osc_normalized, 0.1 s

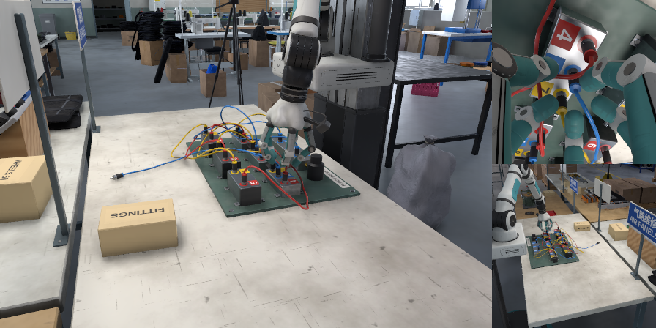R 367 432 86, 12 -7 -99, 85 -51 14, 39, tips 0 -34 144, 21 -7 142, 14 19 143, -14 19 143, -21 -7 143. Base. Camera 738 1217 437, -31 -87 -39, -94 34 0

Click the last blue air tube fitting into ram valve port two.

[0.000, 0.000, 0.000, 0.000, 0.000, 0.000, 0.30, 0.000, 0.006, 0.000, 0.008, -0.001, 0.006, 0.001, -0.006, -0.004, 0.000, 0.000, 0.000, 0.000, 0.000, 0.000, 0.000, 0.000, 0.000]
